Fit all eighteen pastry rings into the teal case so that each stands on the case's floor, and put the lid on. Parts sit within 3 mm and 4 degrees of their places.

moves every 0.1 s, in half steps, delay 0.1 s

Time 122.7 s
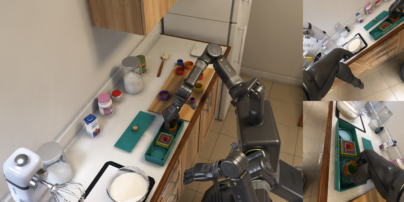C544 R508823536500600501417500444030t515515625i515575626m507546563r490543556l478542551e570757614 L533763410500600500591500458096t515512623i521394624m504394625r487393622l472396602e579778364

R501510502
R501508502
hold
hold
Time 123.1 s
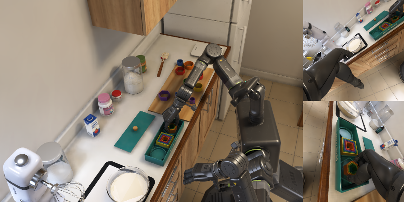C544 R508825536500600500417500444030t515515625i515575626m507546563r490543556l478542551e570757614 L533763410500600500591500458096t515512623i521394624m504394625r487393622l472396602e579778364

hold
Rt501509499i501491499
Rt500502500i500498500
Rt500499500i500501500
Rt500498500i500501500
Rt500498500i500502500
Rt500498500i500502500
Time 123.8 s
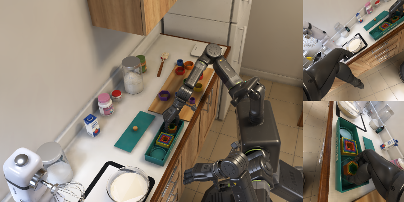C544 R508825536500600500417500444033t515513625i515577626m507546563r490543556l478542551e570757614 L533763410500600500591500458096t515512623i521394624m504394625r487393622l472396602e579778364

Rt500494500i500508500m500499503r500498502l500499502
Rt500489500i500512500m500498507r500499504l500499503
Rt500492500m500498507r500497505l501498506
Rm500499507r500499506l500500504
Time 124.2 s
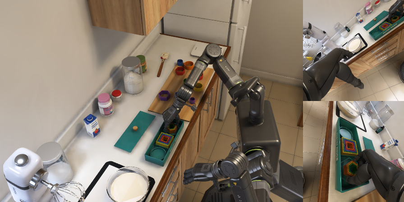C544 R508825536500600500417500444045t515505625i515587626m507544567r490541558l478541553e570757614 L533763410500600500591500458096t515512623i521394624m504394625r487393622l472396602e579778364

R501496502m499500505r500500504l500500502
R501490502r500500504l500500502
R501476502m500500502r500500502
R500454503m500500501r500500502e511494504
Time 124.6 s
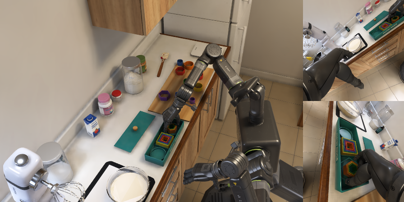C544 R508823536500600501417500444048t515503625i515590626m506543573r490540564l478540557e570757614 L533763410500600500591500458096t515512623i521394624m504394625r487393622l472396602e579778364

R502436509498502501500r500500502l501500502
R504428526498506501500
R510436552500514500500
R515456588500522500500l500499501
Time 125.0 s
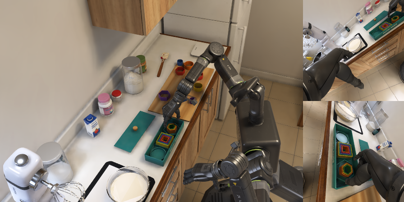C544 R508811540499600500416499446048t515503625i515590626m506543574r490540566l479540559e577755617 L533763410500600500591500457096t515512623i521394624m504394625r487393622l472396602e579778364

R520476615500528500500
R523492631499532498500e581556554
R522498634502534499500e577566550
R522500636502536499500
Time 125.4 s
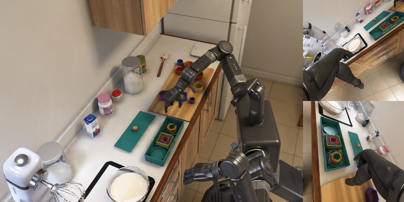C544 R512807563500600499406499465048t515503625i515590626m506543574r490540566l478539560e593765628 L533763410500600500591500457096t515512623i521394624m504394625r487393622l472396602e579778364

R521500635502536499500
R519500636502536499500
R521500638502536499500
R521498638503536500500
